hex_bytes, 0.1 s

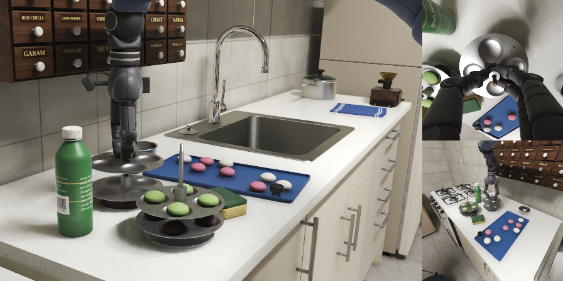R -169 285 987, 0 100 0, -25 0 97, 10, tips 0 -17 176, 15 16 178, -15 16 178. Camera 1307, 1 25 97, 100 -4 0

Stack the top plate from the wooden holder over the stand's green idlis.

7F97F66DF800800800FFF8008137FA8008008008007E67F1
